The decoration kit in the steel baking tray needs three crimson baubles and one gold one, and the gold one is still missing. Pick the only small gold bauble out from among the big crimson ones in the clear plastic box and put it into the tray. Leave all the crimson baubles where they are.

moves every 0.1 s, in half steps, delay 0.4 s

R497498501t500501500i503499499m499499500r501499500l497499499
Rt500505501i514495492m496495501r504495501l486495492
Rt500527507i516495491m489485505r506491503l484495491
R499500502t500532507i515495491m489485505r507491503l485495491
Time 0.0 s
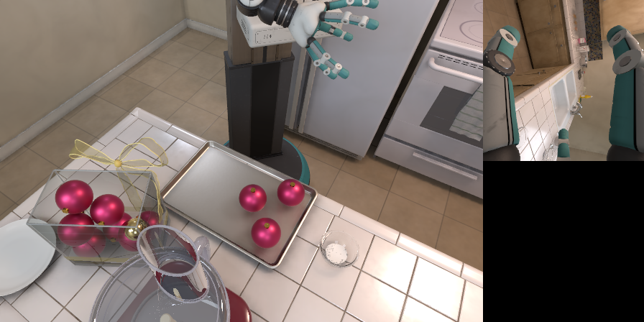C552 R564594415591529472483464408158t500410647i585472647m553573647r447573647l415472647e526508506

Rt500532505i513496490m490486503r506491502l487496490
Rt500532500i511497491m494491501r505494501l489497491
Rt500532497m496494500r504495500
Rt500531495m496495500r504495500
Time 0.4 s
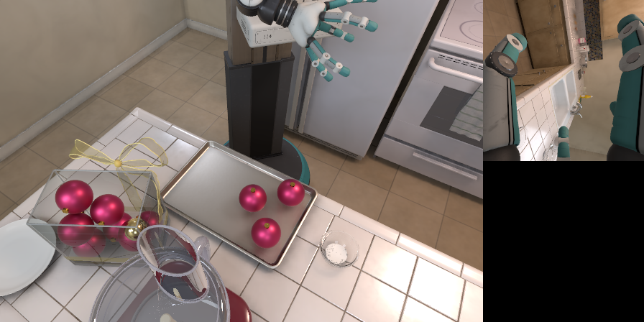C552 R564593415591529472483464408141t500426651i598468640m546564650r452567648l402468640e526508507

Rt500525494i502499498m496495499r503495499l498499498
Rt500523493m497496499r503495499
Rt500517494m497496498r503495499
Rm497496499r504495499
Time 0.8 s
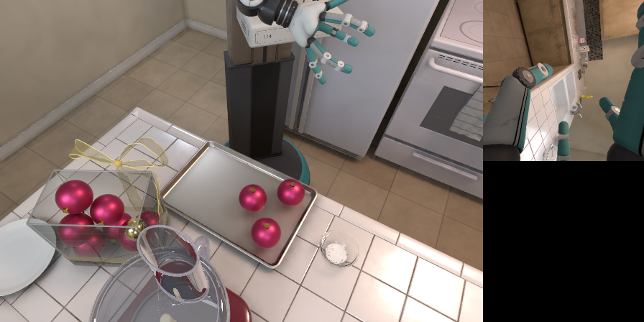C552 R564594415591529472483464408097t500468652i610464631m538552651r458559650l390464631e526508506

Rm497496498r504495499
Rm497495498r504495498
Rm497496498
Rm498497498
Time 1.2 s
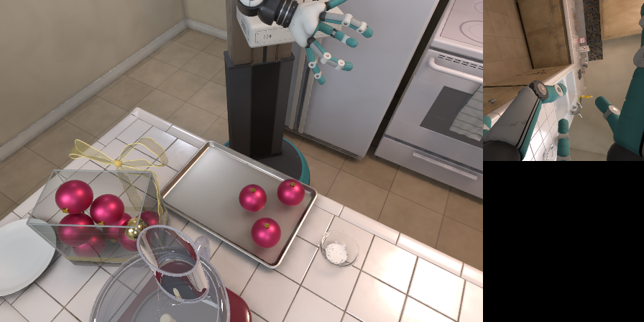C552 R564594415591529472483464408069t500495645i611464629m534547650r462552649l389464629e526508506

R497496503
Rm499499499
hold
hold
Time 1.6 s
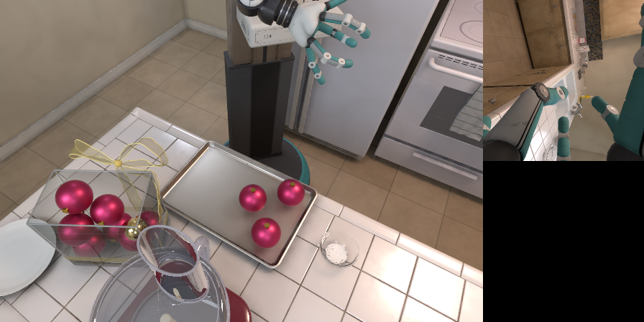C552 R564594415591529472483464408058t500497644i611464629m530541648r466546647l389464629e526508506

R484498486507504504500
R466496470515508507500
R449494456520514509500
R440494446523518512500
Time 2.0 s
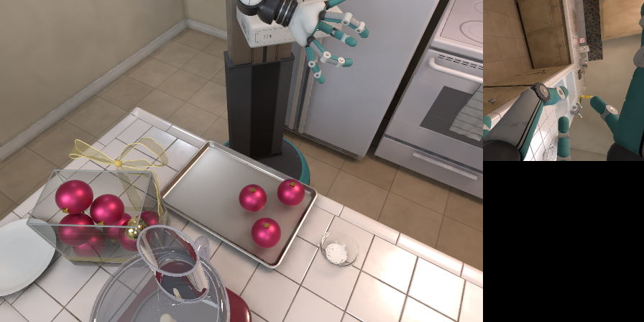C552 R564593415591529472483464408057t500497644i611464629m529540647r466546647l389464629e526508507

R435492442526522511500
R433492442525526508500
R430490443523528506500
R429488442524528504500
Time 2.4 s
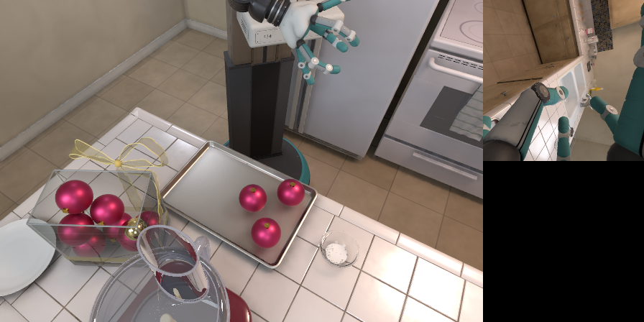C552 R556593407587538469478474406057t500497644i611464629m529540646r466546647l389464629e525508505

R429488442523528501500
R429488442522530499500
R429488441522530497500
R429488441520530496500
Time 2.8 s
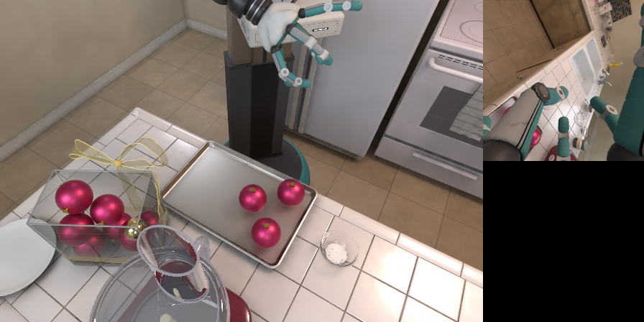C552 R541592394578549462461491408057t500497644i611464629m529540646r466546647l389464629e522509501

R427488440519530494500
R427488440519532494500
R426490437520532492500
R426490437518530491500
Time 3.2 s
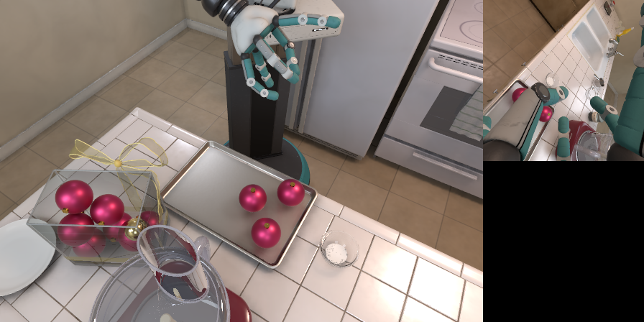C552 R525589381570555455442507419057t500497644i611464629m529540646r466546647l389464629e518511495

R424490437518530491500
R426492437518530489500
R426494437518530489500
R424496439516532489500
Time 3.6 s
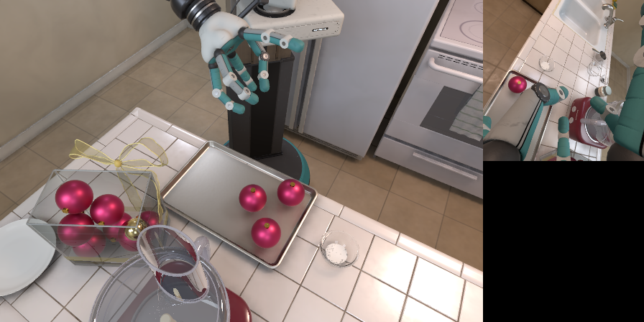C552 R509587367562559449426522436057t500497644i611464629m529540646r466546647l389464629e513515486

R425498441516532491500
R429500442516530491500
R430504445516530489500
R430508449516532489500
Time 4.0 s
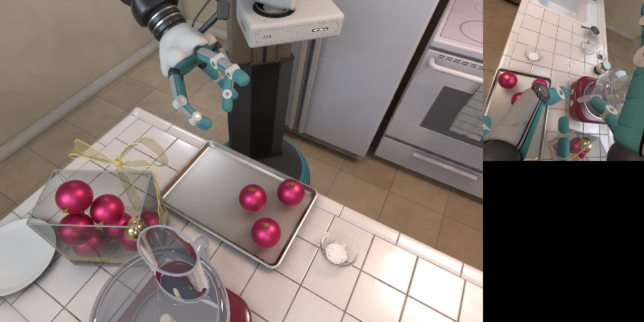C552 R492586352555562445417536458057t500497644i611464629m529540646r466546647l389464629e505522475

R435512455516532491500
R440514459516532491500
R442516464515532488500
R445518469515532488500
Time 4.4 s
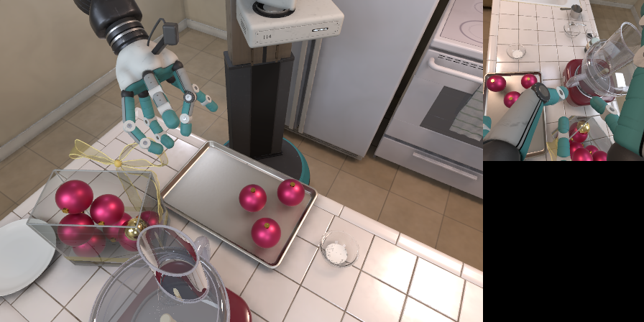C552 R475588339548565441414548483057t500497644i611464629m529540646r466546647l389464629e497532465

R449522475514532490500
R454526480514532490500
R456528485513532487500
R460530489513532487500
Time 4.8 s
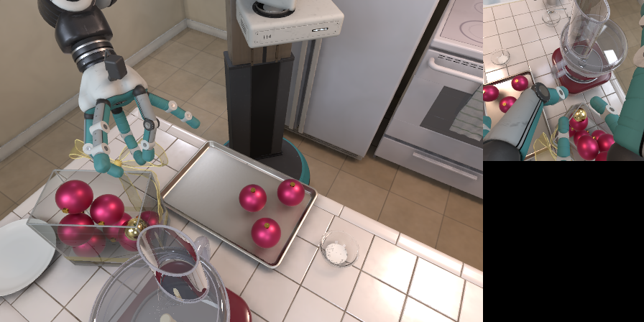C552 R461592330539569440418556510057t500497644i611464629m529540646r466546647l389464629e491545456

R463532492511532487500
R466534495511532487500
R471534499511528487500
R477534501509526486500
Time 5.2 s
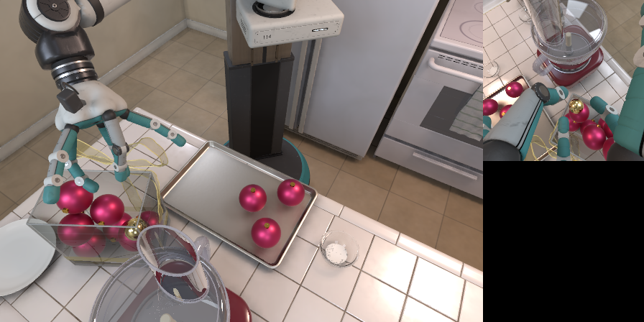C552 R451598325532573439428560535057t500497644i611464629m529540646r466546647l389464629e486558450

R480530502506522487500
R488520504505516491500
R494510504
R501502504501502498500
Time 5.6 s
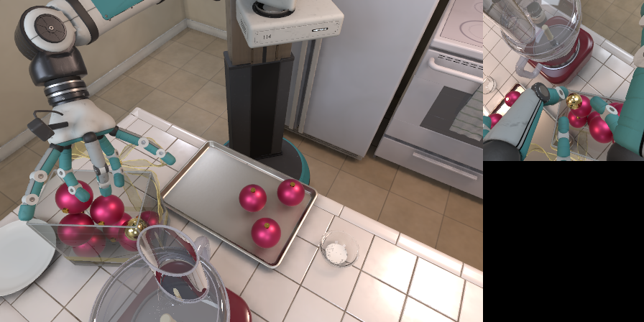C552 R443606324526575439445563555057t500497644i611464629m529540646r466546647l389464629e483568447

hold
R503496503
hold
hold
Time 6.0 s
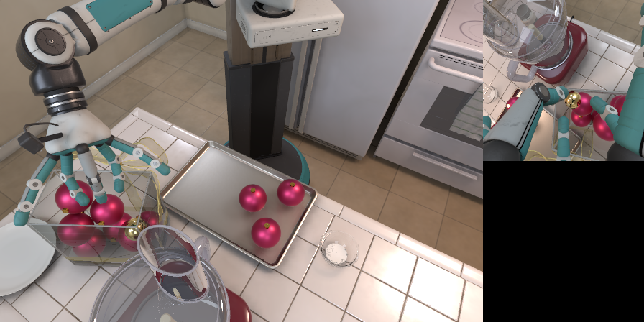C552 R440610324524576439455564562057t500497644i611464629m529540646r466546647l389464629e481572447

hold
hold
Rt500497502m501502500r501498500
hold
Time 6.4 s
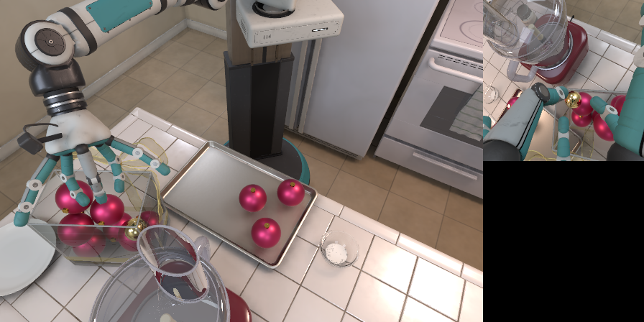C552 R440610324525576439455564562057t500497644i611464629m529540646r467546647l389464629e481573447

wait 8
R506514506503498499500
R509534509506498496500
R511552512506496494500
R512558515507496492500
R513564513505494491500
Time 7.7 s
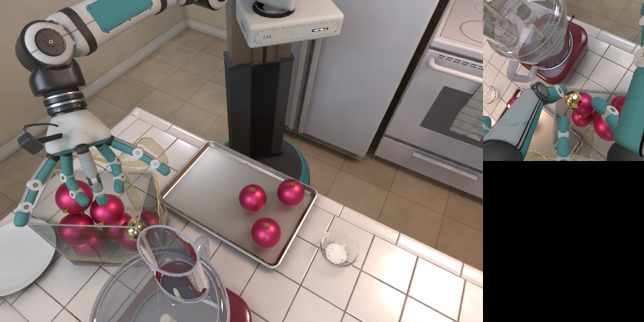C552 R440611324525576439455564562058t500494646i611464629m530541646r467545647l389464629e481573447

R512566508503492492500
R509564505496490494500
R509556503489488494500
R508540501485490493500
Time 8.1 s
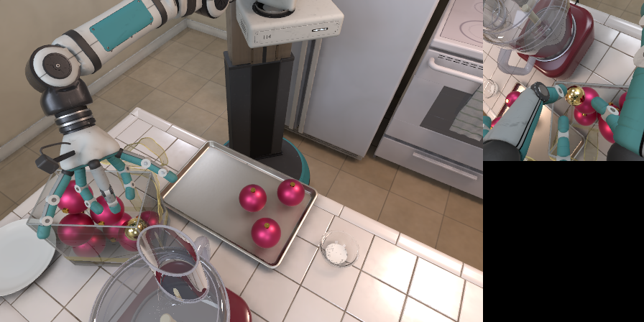C552 R443623326530577444457563564058t500494646i611464629m530541646r467545647l389464629e480578446

R506530500487492494500
R504520501489494496500
R506516502491496497500
R506510502492496497500
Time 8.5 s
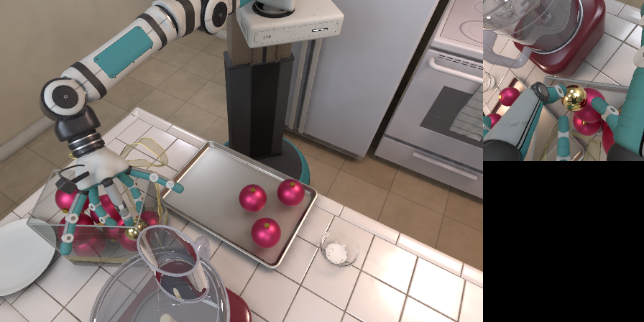C552 R445636326539573444455568558058t500494646i611464629m530541646r467545647l389464629e478588445

R505506504494496498500
R503506503497498497500
R504500501496500499500e499530502
hold
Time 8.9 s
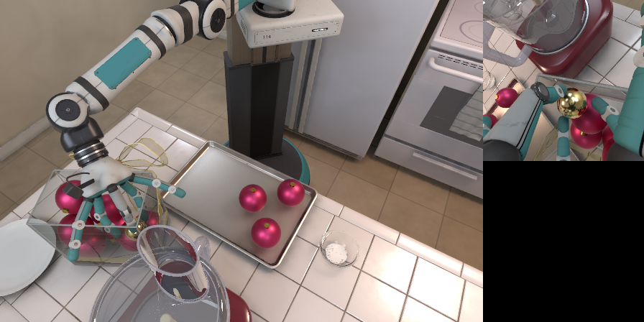C552 R445641325543567440455574550058t500494646i611464629m530541646r467545647l389464629e477591446

R503498503498500499500
R503496505
Rt500499500
hold
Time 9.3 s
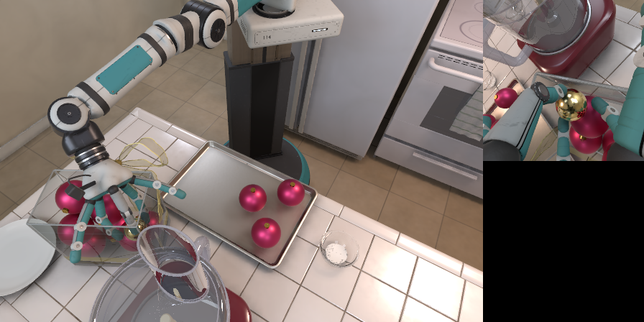C552 R445642324545565439455576547059t500494646i611464629m530541646r467545647l389464629e477598446

hold
Rt500502499m496493500r503497500
hold
Rr502497500
hold
Rm499499500
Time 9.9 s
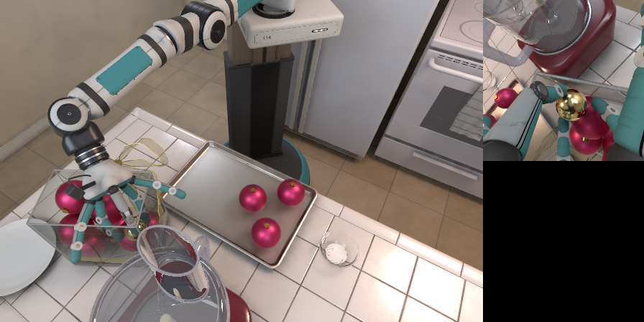C552 R445642324545565439455576547059t500493645i611464629m530541646r467545647l389464629e477599446

hold
Rt500501499m498499500r502498500
Rr502497500
Rm497498500r503497499
Rt500500501
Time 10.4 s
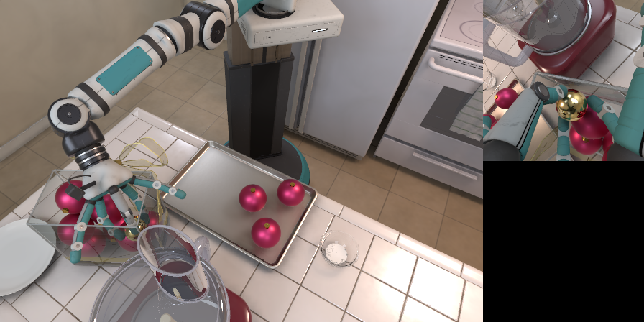C552 R445642324545565439455576547051t500495645i611464629m526535647r469542647l389464629e477599446

Rt500499501m497497500
Rt500499502
Rm497498499
Rm497499499r502499501
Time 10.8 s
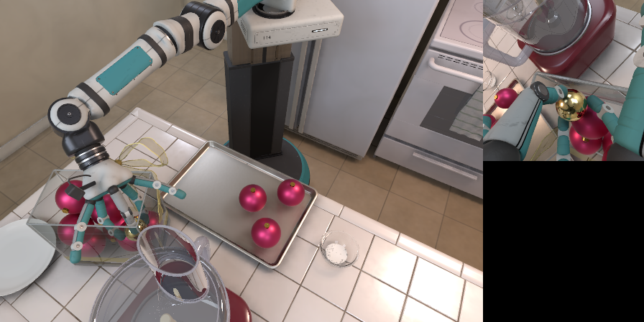C552 R445642324545565439455576547050t500495644i611464629m525535647r470541647l389464629e477599446

R503494503502500501500
R503490505504502501500
R503486505506502502500
R502480507507504504500t500502498m500501500r500500499
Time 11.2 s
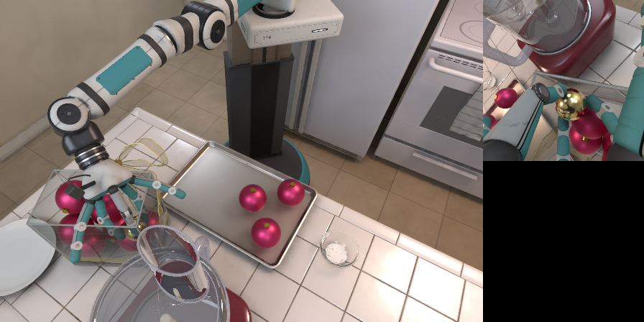C552 R445642325545565439455576547049t500494647i611464629m525534647r470540646l389464629e477599446

R499474508511506506500t500503496m501502500r500501499
R499466510513508506500t500503495m501503500r500501498
R497450509515510507500t500503495r501501498
R497428509514514509500m499500500r502499499
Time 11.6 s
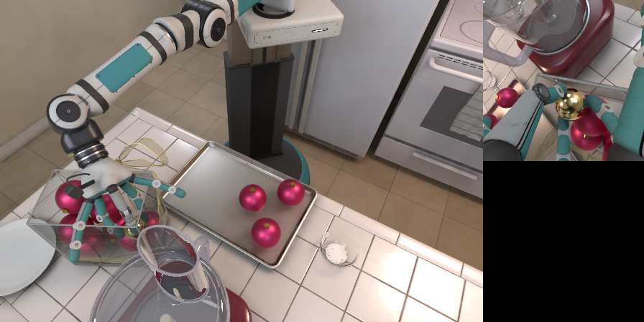C552 R445641325544567440455574550050t500494647i611464629m525534647r470541647l389464629e477597446

R499410508509514509500t500501500m499499500r502498500
R504392506501512509500
R509392505493510508500
R513390504488506511500
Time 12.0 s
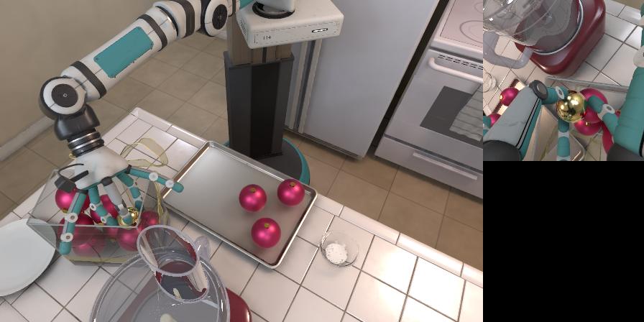C552 R444633326536575445456566560051t500497641i611464629m526537647r469543645l389464629e478589445

R521396511488504511500
R530408525487506506500
R536422537489508501500
R542440550491510497500
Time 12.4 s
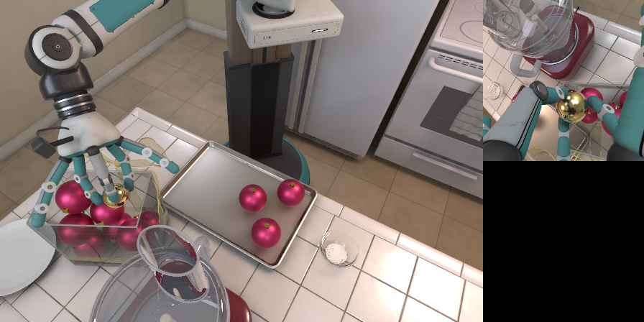C552 R444610326527576441457564563050t500497642i611464629m526536647r470543646l389464629e483567448

R548460558491512495500
R552478566492512493500
R556498573494512494500
R556516580494514492500
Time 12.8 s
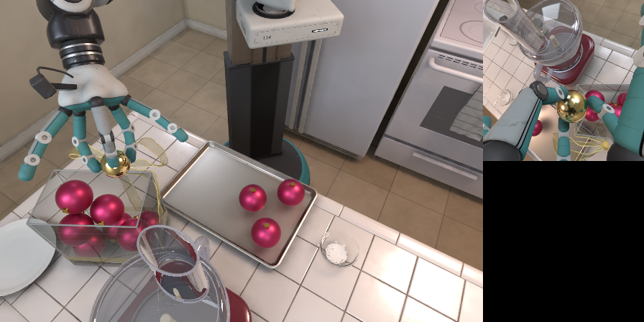C552 R451592331521571433458568560050t500497643i611464629m526536647r470543646l389464629e490543458

R552534583496516492500
R549550582498516493500
R545562578500514494500
R539570574503514497500
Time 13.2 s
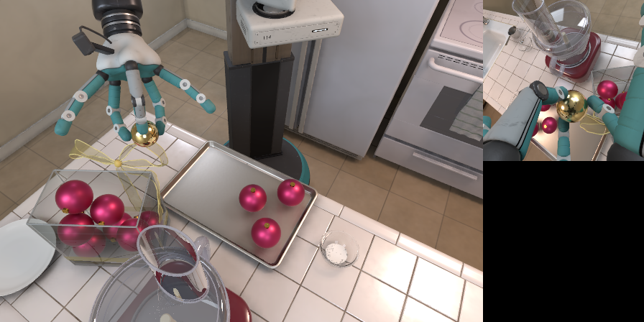C552 R462589345517566427467574559050t500497643i611464629m526536647r470543646l389464629e501525474

R532576570505514497500
R527582564505514497500
R523588558507512498500
R521592551511508499500
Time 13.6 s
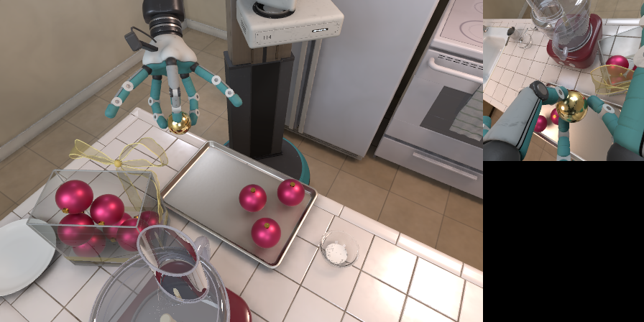C552 R472600362511564424478576561050t500497643i611464629m526536647r470543646l389464629e510515487

R517596544513506498500
R513598536511506497500
R511600529511504497500
R511602523509502497500
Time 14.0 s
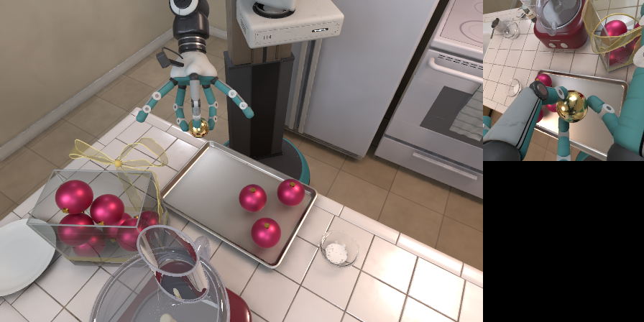C552 R477619375504567426485574566050t500497643i611464629m526536647r470543646l389464629e513513492

R511604518508502496500
R509598511506502496500
R506584506504500495500
R503568505501500496500
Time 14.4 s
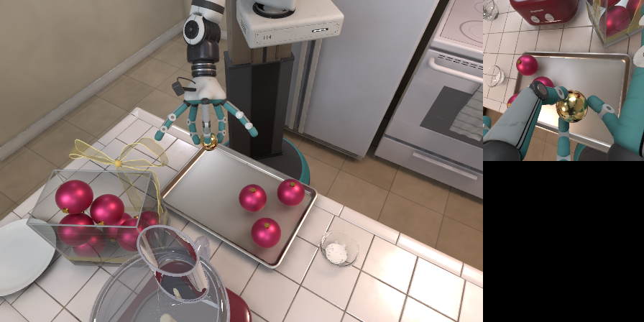C552 R480641383503573432489568572050t500497643i611464629m526536647r470543646l389464629e510516485

R501554504499500496500
R501542504
R501530503
R501524503
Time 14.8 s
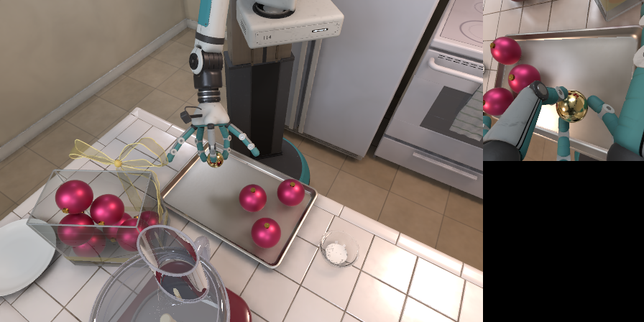C552 R482662384505575435492566575050t500497643i611464629m526536647r470543646l389464629e504525472

R501518503
R501514504
R499510502
R499508502
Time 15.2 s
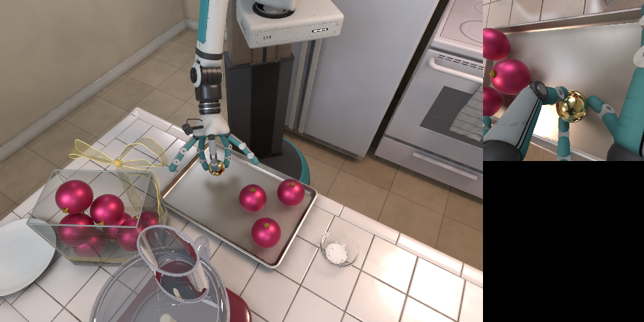C552 R482671385506575434493566575050t500497643i611464629m526536647r470543646l389464629e499531465

hold
hold
hold
hold
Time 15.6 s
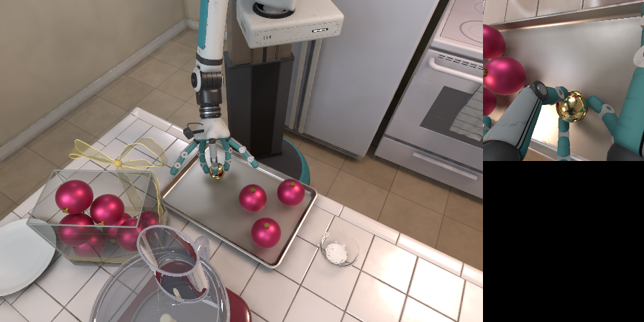C552 R482674385506575434493566575050t500497643i611464629m526536647r470543646l389464629e498534463

hold
R503496503
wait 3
R499502504
R499506504
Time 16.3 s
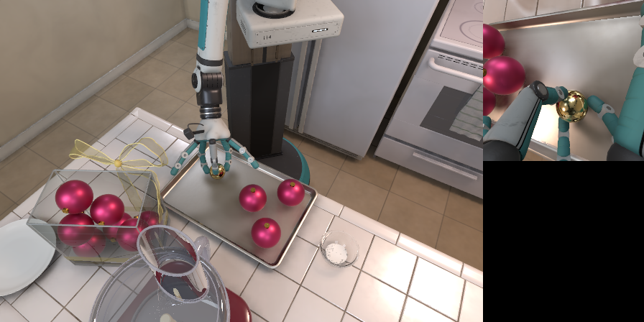C552 R482674385506575434493566575050t500497643i611464629m526536647r470543646l389464629e498534463

R501504503
hold
Rm499498500r501498502
Rm498497499
Rt500491501m506508500r496505501
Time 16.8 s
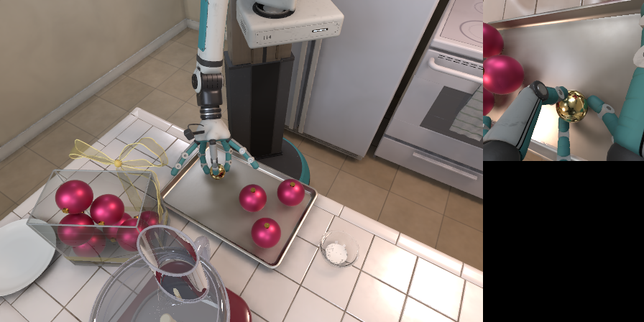C552 R482675385506575434493566575050t500497643i611464629m526536647r470542646l389464629e498535462

Rt500489499m509512500r493510499
Rt500489499m509513500r494510498
Rt500491502m504506500r497504499
R499498502t500495504m500501500r501500500
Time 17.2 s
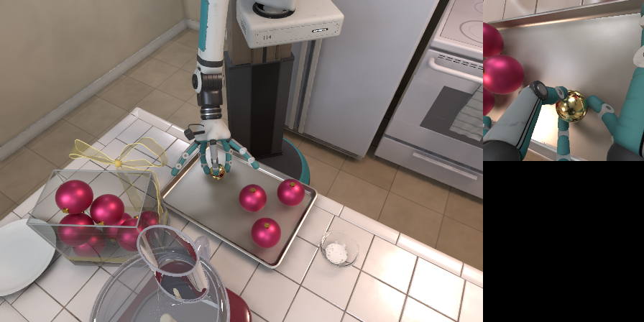C552 R483675385506575434493566575050t500496643i611464629m526535647r469542648l389464629e498535462

Rt500499503m498498500r502497500
Rr504496500
Rt500501500r502498500
Rt500498501r500500501
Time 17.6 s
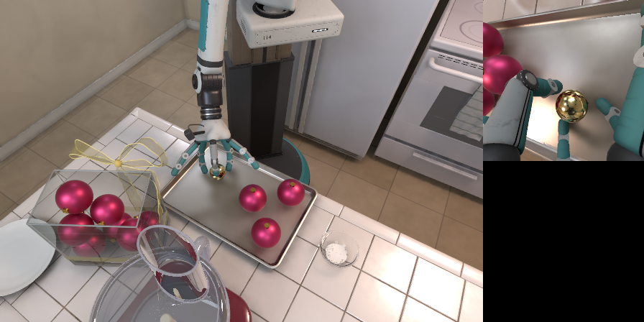C552 R482675385506575434493566575075t500483643i611464629m534547647r464550646l389464629e498535462

Rr499501500
Rr499501500
hold
Rt500499500
R501496504
R501486511
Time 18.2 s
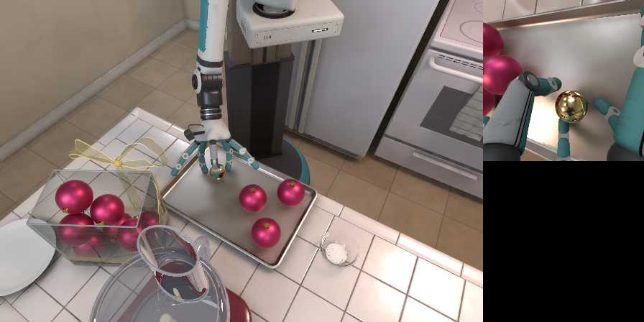C552 R482675385506575434493566575073t500481646i611464629m532545647r466548647l389464629e498535462

R497474520
R497462528
R496450530
R497432533
R499418535
R498414531
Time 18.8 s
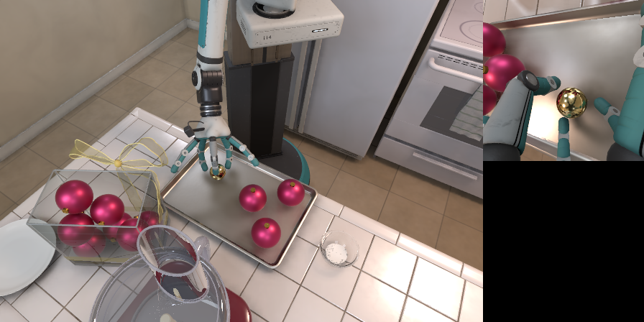C552 R482673387506575434493566575073t500480646i611464629m532545647r466548647l389464629e498532464

R498416525
R499428516
R499446510
R499470504
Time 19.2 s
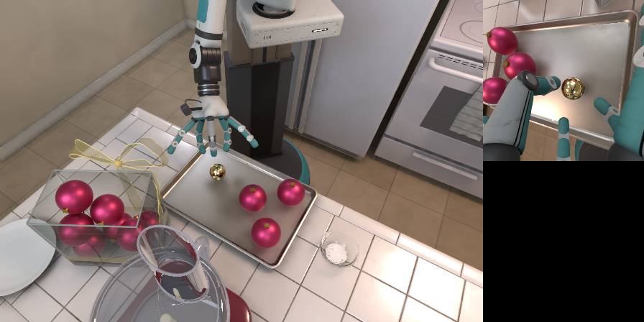C552 R482659393506575434493566575073t500480646i611464629m532545647r466548647l389464629e503522477

hold
hold
hold
hold
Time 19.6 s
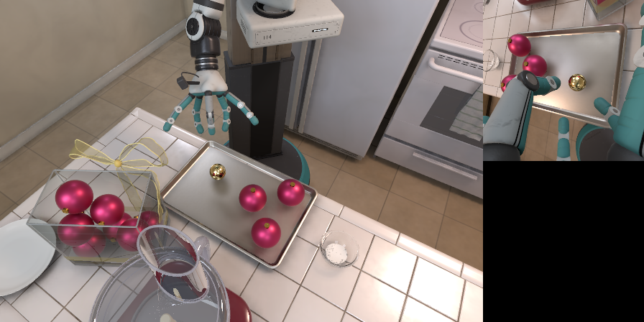C552 R481643397506575434493566575073t500480646i611464629m532545647r466548647l389464629e510515490

hold
hold
hold
hold
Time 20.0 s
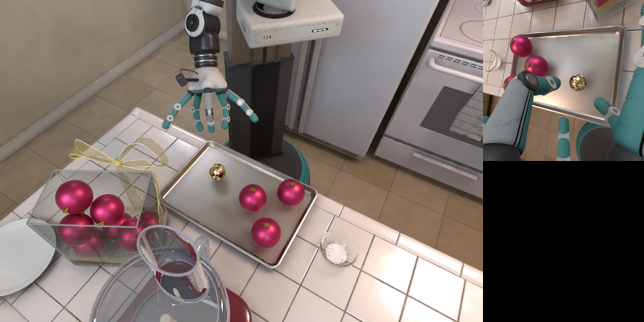C552 R481642397506575434493566575073t500480646i611464629m532545647r466548647l389464629e511514490

hold
hold
hold
hold
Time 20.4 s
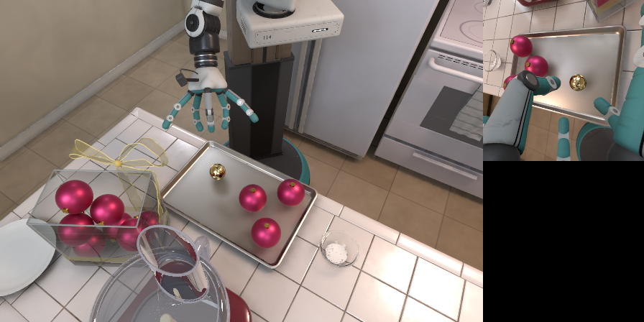C552 R481642397506575434493566575073t500480646i611464629m532545647r466548647l389464629e511514490

hold
hold
